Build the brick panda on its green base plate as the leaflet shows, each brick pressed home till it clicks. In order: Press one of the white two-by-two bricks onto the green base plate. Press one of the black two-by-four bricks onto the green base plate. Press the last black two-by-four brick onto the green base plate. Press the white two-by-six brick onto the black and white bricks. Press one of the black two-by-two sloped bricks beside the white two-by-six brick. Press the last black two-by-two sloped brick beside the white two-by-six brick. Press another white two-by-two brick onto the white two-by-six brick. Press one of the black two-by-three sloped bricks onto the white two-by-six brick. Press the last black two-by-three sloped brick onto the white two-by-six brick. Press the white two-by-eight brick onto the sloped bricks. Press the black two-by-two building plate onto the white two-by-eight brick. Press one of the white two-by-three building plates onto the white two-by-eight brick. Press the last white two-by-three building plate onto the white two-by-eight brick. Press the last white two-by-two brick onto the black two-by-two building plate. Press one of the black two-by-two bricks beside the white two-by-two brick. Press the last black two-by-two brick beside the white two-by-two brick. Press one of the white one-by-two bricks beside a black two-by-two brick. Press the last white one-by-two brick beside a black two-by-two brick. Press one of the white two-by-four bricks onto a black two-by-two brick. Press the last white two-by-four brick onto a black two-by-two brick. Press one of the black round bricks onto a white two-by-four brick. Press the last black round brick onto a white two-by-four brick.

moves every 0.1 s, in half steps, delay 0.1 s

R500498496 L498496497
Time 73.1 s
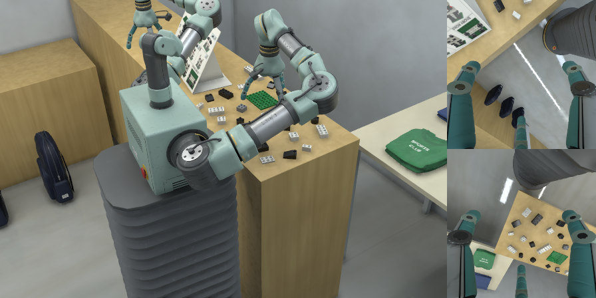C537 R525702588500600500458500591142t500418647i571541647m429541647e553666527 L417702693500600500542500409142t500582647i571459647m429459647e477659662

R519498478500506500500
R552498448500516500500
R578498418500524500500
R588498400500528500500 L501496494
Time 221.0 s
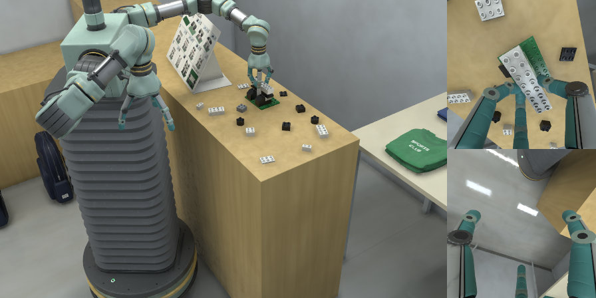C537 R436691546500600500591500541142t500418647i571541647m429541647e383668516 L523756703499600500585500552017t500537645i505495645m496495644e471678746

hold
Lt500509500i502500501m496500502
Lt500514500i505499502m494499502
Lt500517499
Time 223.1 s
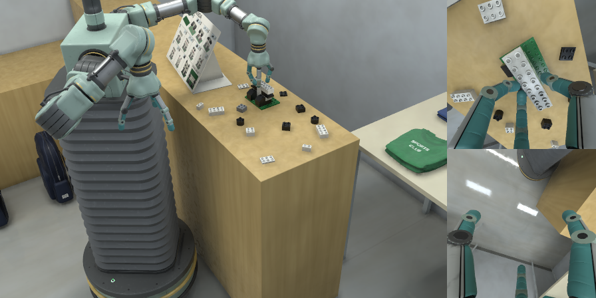C537 R436691545500600500591500541142t500418647i571541647m429541647e383668516 L523752704499600500587501550029t500545647i510495647m490494647e470676748

L480488630500564500500
L480504641500572500500
L479514643500578500500
L480516641500578500500
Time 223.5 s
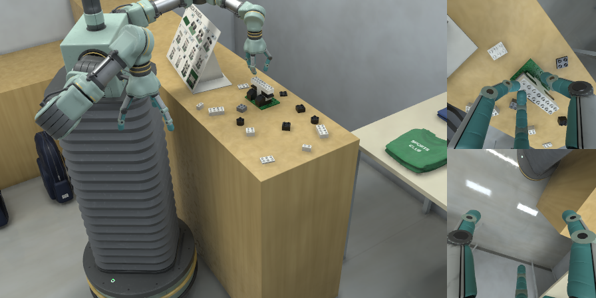C537 R436691546500600500591500541142t500418647i571541647m429541647e383668516 L520748722499600500598501520029t500545647i510495647m490494647e463672761

L478514639500580500500
L478514639500578500500
L478514639500580500500
L478514639500578500500
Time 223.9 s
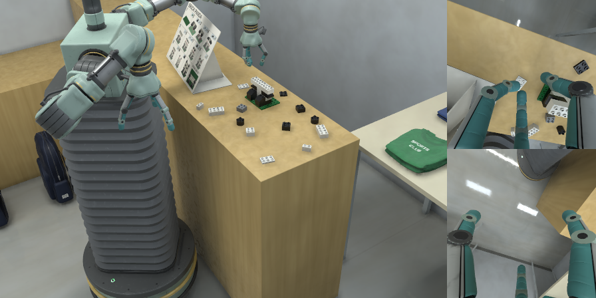C537 R436691546500600500591500541142t500418647i571541647m429541647e383668516 L517750746499600500596501474029t500545647i510495647m490494647e454673773

L480514641500580500500
L480514639501578498500
L482516631501574498500
L481520616501566498500
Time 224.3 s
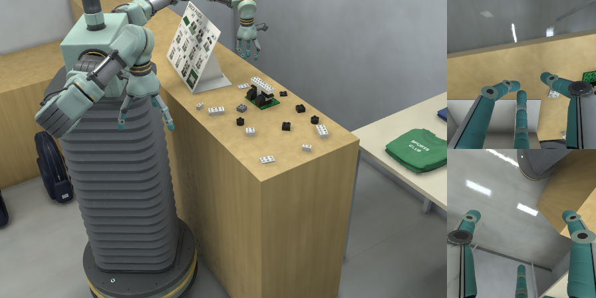C537 R436691546500600500591500541142t500418647i571541647m429541647e383668516 L514753770499600500574500433029t500545647i510495647m490494647e446676781

L484524589500552500500
L489528563502538501500
L493520532502522501500
L496510514
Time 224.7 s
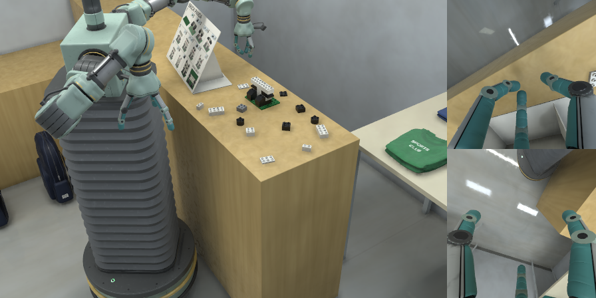C537 R436691546500600500591500541142t500418647i571541647m429541647e383668516 L511758787500600500549500413029t500545647i510495647m490494647e443679784

hold
hold
hold
hold
hold
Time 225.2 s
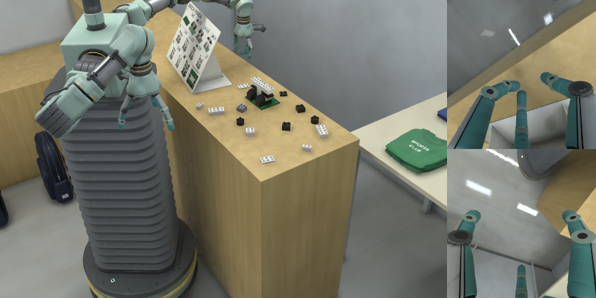C537 R436691546500600500591500541142t500418647i571541647m429541647e383668516 L511759789499600500545501411029t500545647i510495647m490494647e443680784

L497496497
hold
hold
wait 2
B502496500
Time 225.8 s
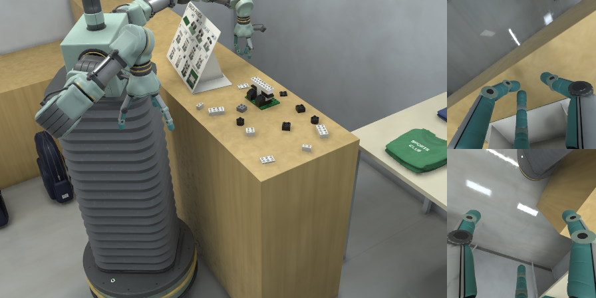C537 R436691546500600500591500541142t500418647i571541647m429541647e383668516 L511759788499600500545501411029t500545647i510495647m490494647e443680784

B506490501
B512481502
B517474503
B521466503
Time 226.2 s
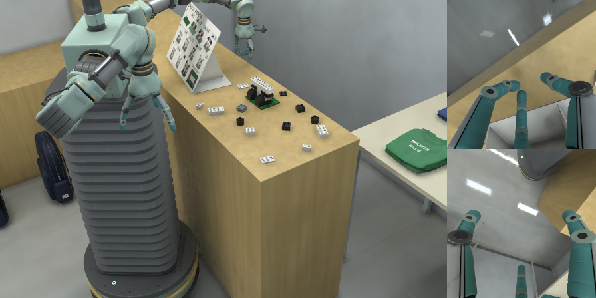C537 R438690542500600500591500541142t500418647i571541647m429541647e386668512 L513759785500600500545500411029t500545647i510495647m490494647e445680781

B525460504
B529453505
B532448506
B535444506
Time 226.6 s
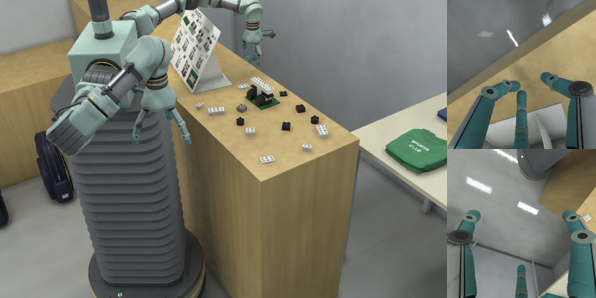C537 R450691524500600500591500542142t500418647i571541647m429541647e396668496 L522759768499600500546501411029t500545647i510495647m490494647e453680765

B537441506
B539438506
B540436506
B540436506
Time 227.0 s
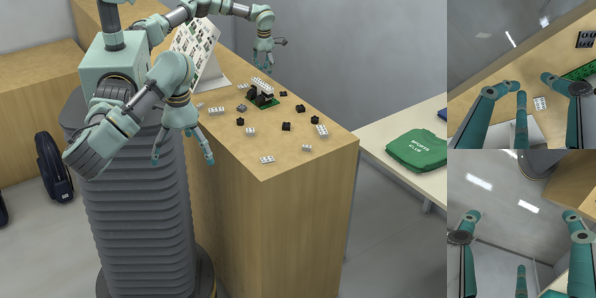C537 R466691501500600500590500544142t500418647i571541647m429541647e412668472 L533759746499600500548500412029t500545647i510495647m490494647e464680742

B540437506
B539438506
B537441506
B535444506
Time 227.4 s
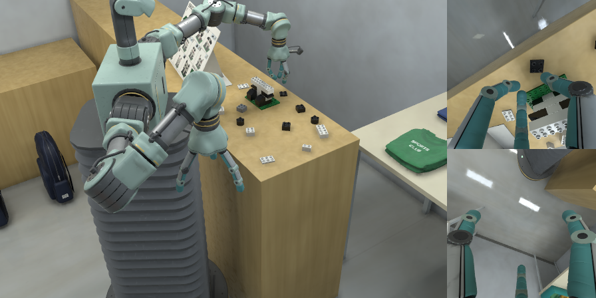C537 R484691475500600500589500546142t500418647i571541647m429541647e430668446 L547759721499600501549501413029t500545647i510495647m490494647e478680717

L496498503 B532449506
B529454505
B525460504
B521466503
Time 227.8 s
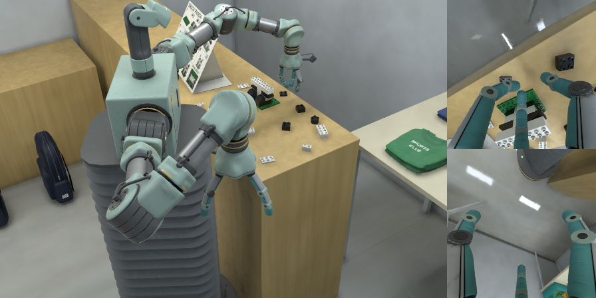C537 R498691456500600501588500547142t500418647i571541647m429541647e446668425 L557759703499600501550501414029t500545647i510495647m490494647e488680697

B516474503
B511482502
B506490501
hold
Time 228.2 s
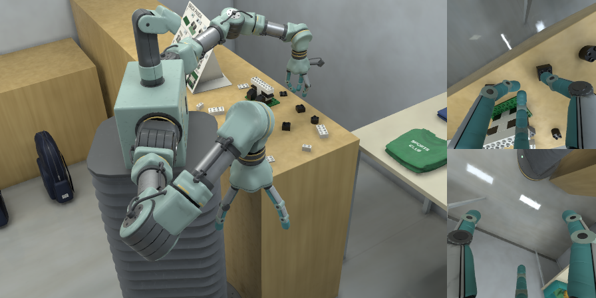C537 R506691446500600501588500548142t500418647i571541647m429541647e455668413 L563759694499600501551501414029t500545647i510495647m490494647e495680686

hold
hold
hold
hold
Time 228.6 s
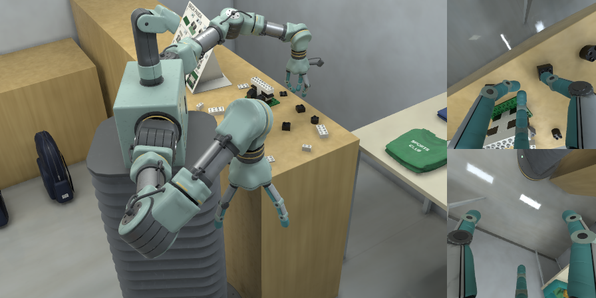C537 R505691448500600500588500548142t500418647i571541647m429541647e455668413 L562759695500600500551500414029t500545647i510495647m490494647e495680686

hold
hold
hold
hold
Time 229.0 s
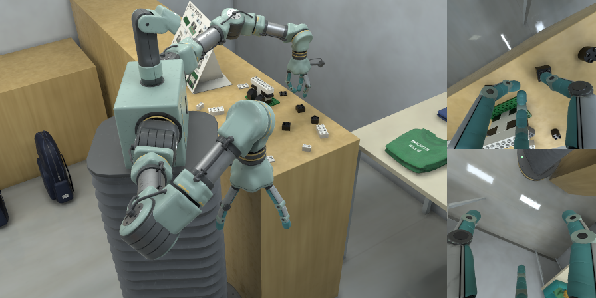C537 R506691447500600500588500548142t500418647i571541647m429541647e455668413 L563759694499600500551501414029t500545647i510495647m490494647e495680685

E502499
E517497
E544493
E575489
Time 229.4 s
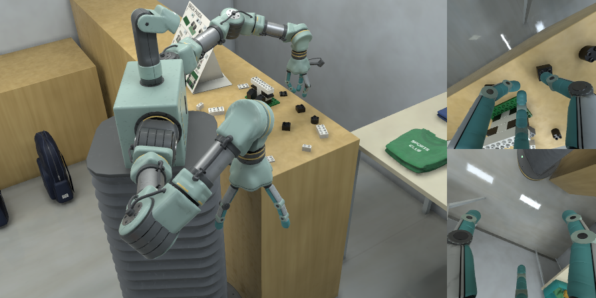C537 R505691447500600500588500548142t500418647i571541647m429541647e455668413 L562759694499600500551501414029t500545647i510495647m490494647e495680686

E594486
E592486
E568490
hold
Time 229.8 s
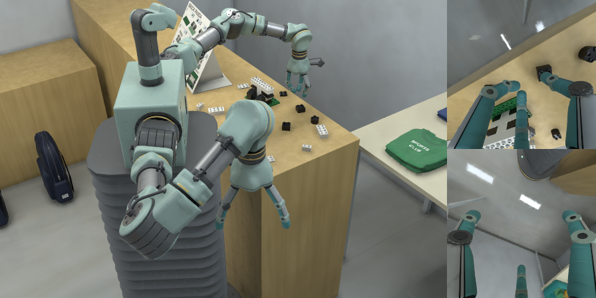C537 R505691447500600500588500548142t500418647i571541647m429541647e455668413 L563759694499600500551501414029t500545647i510495647m490494647e495680685

hold
hold
hold
hold
hold
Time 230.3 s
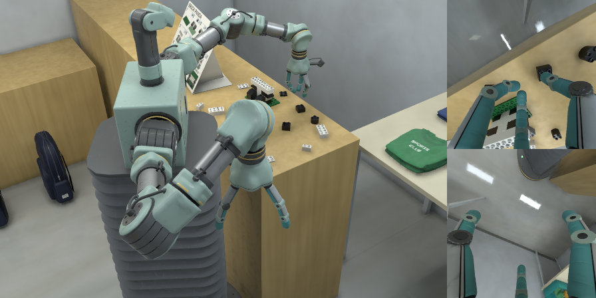C537 R505691447500600500588500548142t500418647i571541647m429541647e455668413 L563759694499600500551501414029t500545647i510495647m490494647e495680686

hold
Lt500503501i505497502m495497502
Lt500510502i522487506m478487506
Lt500527502i538478506m462477506
Lt500531500i548472500m457475502
Lt500524498i536479497m460477495
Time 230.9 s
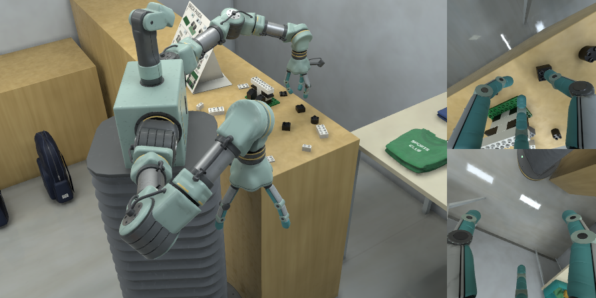C537 R505691447500600500588500548142t500418647i571541647m429541647e455668413 L563759694499600500551501414067t500557649i529484653m471483653e495680686

Li527484493m473485493
Lt500505499i514492495
Lt500502499
hold
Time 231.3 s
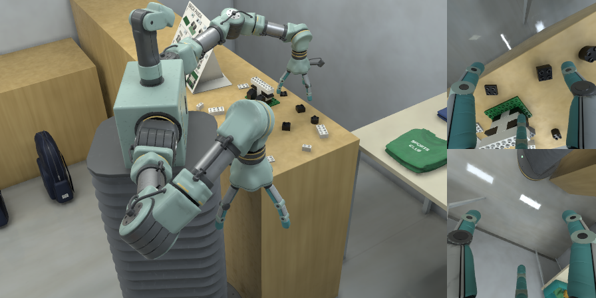C537 R505691447500600500588500548142t500418647i571541647m429541647e455668413 L563759694499600500551501414142t500581647i568461648m431461648e495680686

Lt500494500i496502500m504502500
Lt500477506i482511506m518510506
Lt500473506i482511505m518510505
Lt500474505i481511504m519511504
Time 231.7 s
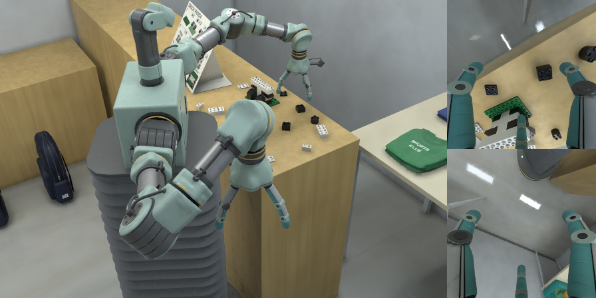C537 R505691447500600500588500548142t500418647i571541647m429541647e455668413 L563759694499600500551501414123t500568650i561465650m439465650e495680686

Lt500485501i482510502m518510502
Lt500490499i485508500m515509500
Lt500493498i488507499m512507499
Lt500492498i492505498m508505498
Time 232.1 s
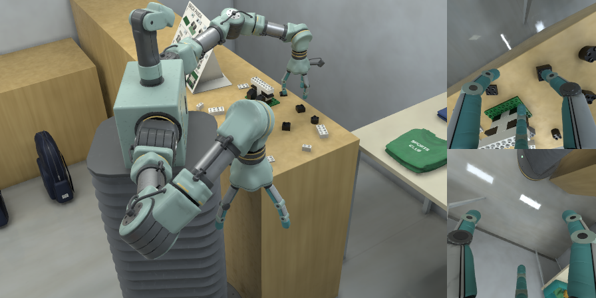C537 R505691447500600500588500548142t500418647i571541647m429541647e455668413 L563759694499600500551501414080t500547653i542476653m458476653e495680686

Lt500489497i493504498m507504498
Lt500489496i494503498m506504498
Lt500492496i494503497m506503497
Li495503497m505503497
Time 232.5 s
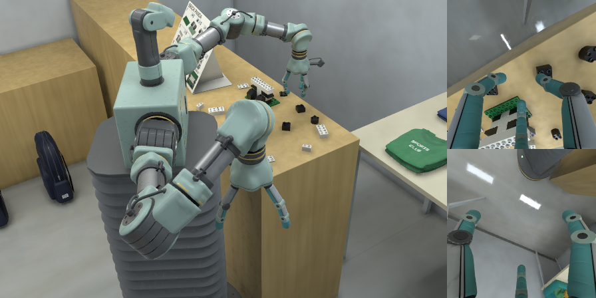C537 R505691447500600500588500548142t500418647i571541647m429541647e455668413 L563759694499600500551501414057t500534649i532481650m468482650e495680686

Li496503497m504502497
Lt500499500
L491500511500508500500t500507494i503498490m496498490
L477506534500520500500t500503490i501499486m499499486
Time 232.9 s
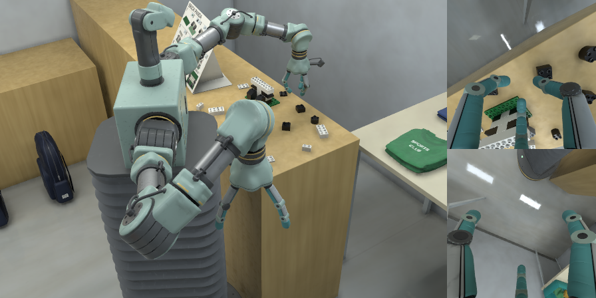C537 R505691447500600500588500548142t500418647i571541647m429541647e455668413 L563759694499600500551501414045t500531647i527485646m474485646e495680686

L461514563500536500500t500500487i500499488m500500488
L449520584500550500500t500495492i501499495m499499495
L447524587499556498500i498501498m502501498
L451524580499556498500t500498502i494504497m506503497
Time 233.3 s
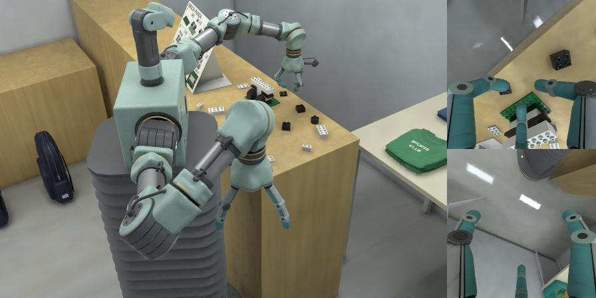C537 R505691447500600500588500548142t500418647i571541647m429541647e455668413 L557762705499600500531501405046t500530634i527484633m473484633e492682688

L463524561499548498500t500506503i499501499m502501499
L472526543500538500500t500500498
L483522525500524500500t500496496i494503498m506504498
Lt500497497i501500501m499500501
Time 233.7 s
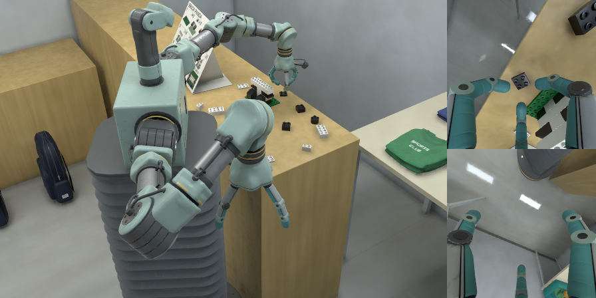C537 R505691447500600500588500548142t500418647i571541647m429541647e455668413 L551767715500600499504499400043t500531634i525486632m476486632e488685690

Lt500496498i496502499m504502499
Lt500501500i503498501m496498501
Lm497498501
hold
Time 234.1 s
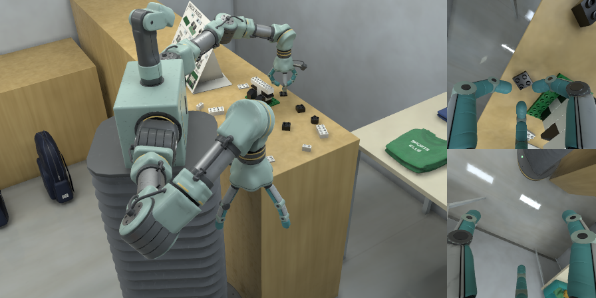C537 R505691447500600500588500548142t500418647i571541647m429541647e455668413 L550768716500600499501499400038t500528632i523487632m477487632e488687690

L497502500i502499501
L498512497502500499500
L496526495
L496538495
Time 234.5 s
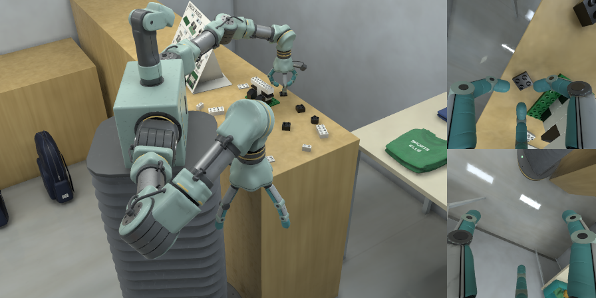C537 R505691447500600500588500548142t500418647i571541647m429541647e455668413 L550769716500600500501500400042t500529632i525485633m475485633e488687690

L496540498
L497530500
L499516498
hold
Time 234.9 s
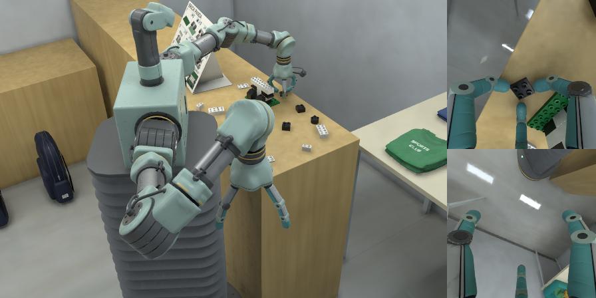C537 R505691447500600500588500548142t500418647i571541647m429541647e455668413 L550776716500600500502500400042t500530632i525485633m475485633e489690690

hold
L497498500
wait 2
Lt500494500i496503500m504503500
hold
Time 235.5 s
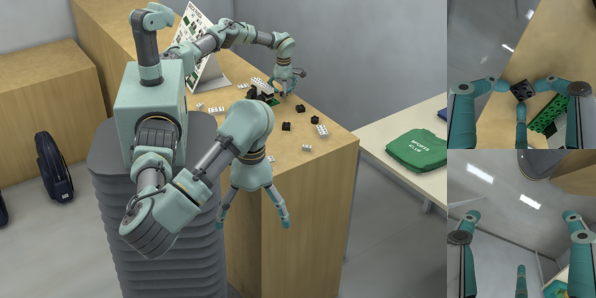C537 R505691447500600500588500548142t500418647i571541647m429541647e455668413 L550776716500600500501500400042t500529632i525485633m475486633e490691689

Lt500495500i495503500m504503500
Lt500502500i498501500m502501500
Lt500499499i496502498m504502498
Lt500496497i492504495m508504495
Lt500494497i490505494m510505494
hold
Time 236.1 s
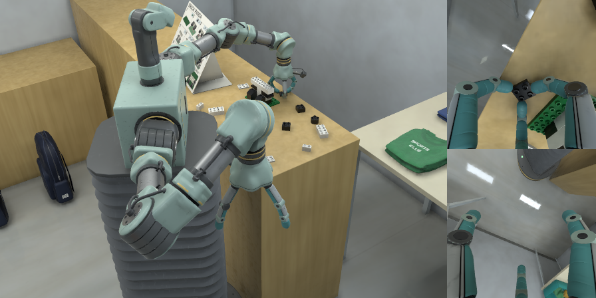C537 R505691447500600500588500548142t500418647i571541647m429541647e455668413 L550776716500600500501500400033t500525632i522488633m478488632e490691689

Lt500494498i489505494m511505494
Lt500494497i489506493
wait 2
L496462498500494500500
L493424497500486500500
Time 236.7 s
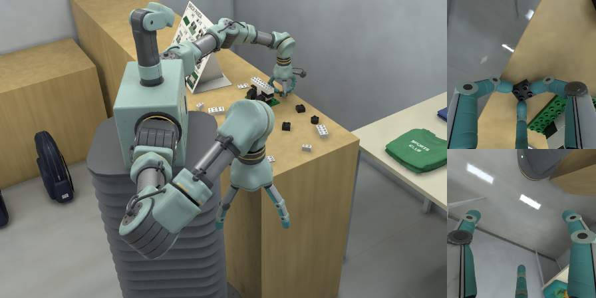C537 R505691447500600500588500548142t500418647i571541647m429541647e455668413 L550776716500600500501500400033t500524632i522488633m479488632e489691689

L485386493500474500500
L472374488500462500500
L445384475500454500500
L421406466500450500500
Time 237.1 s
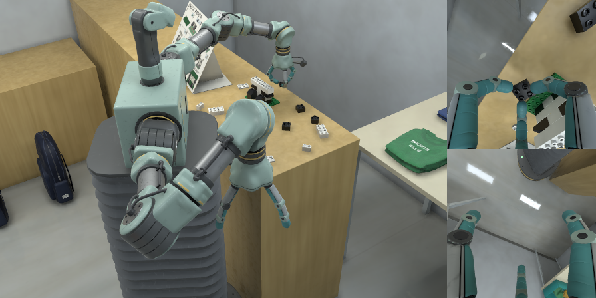C537 R505691447500600500588500548142t500418647i571541647m429541647e455668413 L549761715500600500514500401033t500524632i522488633m479488632e484683693

L401444458498452501500
L400478457498456501500
L414506463500464503500
L438520473500474503500
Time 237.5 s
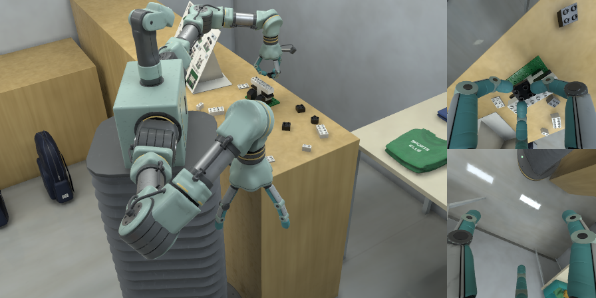C537 R505691447500600500588500548142t500418647i571541647m429541647e455668413 L532750708501600500544500410033t500524632i522488633m479488632e460682700

L467516485
L486508491498494501500
Li488505493
hold
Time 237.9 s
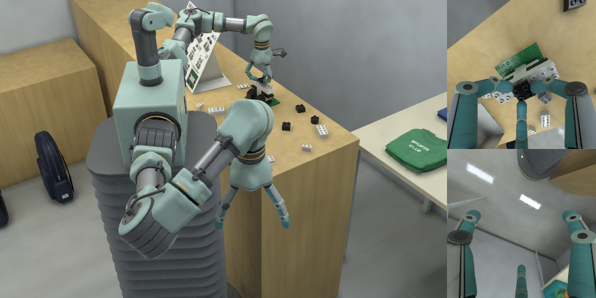C537 R505691447500600500588500548142t500418647i571541647m429541647e455668413 L526753705500600500551500414033t500524632i522488633m479488632e457684701

hold
L496500501499500498500
L496504501498500497500
L496508501
